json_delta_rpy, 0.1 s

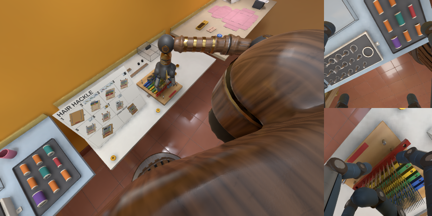R 527 -359 119, -1 1 -100, 96 27 -1, 0, tips 0 -30 178, 59 0 181, 0 -26 114, -59 0 181. L 413 621 336, 0 0 -100, 50 -87 0, 195, tips 0 110 179, 110 0 179, 0 -110 179, -110 0 179. Base. Camera 88 -36 766, 40 -27 -88, -56 -83 0

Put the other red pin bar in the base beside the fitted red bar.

{"right": {"position": {"x": 3.0, "y": -8.9, "z": -6.9}}}
